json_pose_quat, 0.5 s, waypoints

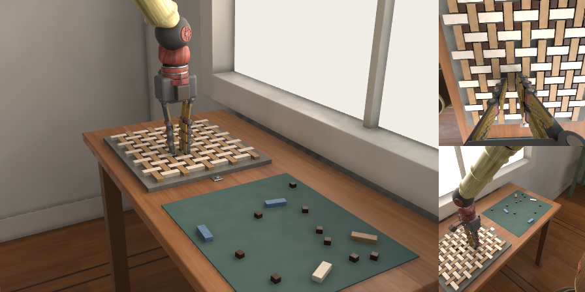R 705 59 39, 0 0 -100, 94 -33 1, 21. Camera -22 -734 469, 69 62 -38, 67 -74 0
{"arm": {"position": [0.705, 0.059, 0.039], "rotation": [0.003, 0.817, 0.577, 0.001], "gripper": 0.021}}

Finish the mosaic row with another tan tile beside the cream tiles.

{"arm": {"position": [0.716, 0.055, 0.043], "rotation": [0.003, 0.817, 0.577, 0.000]}}
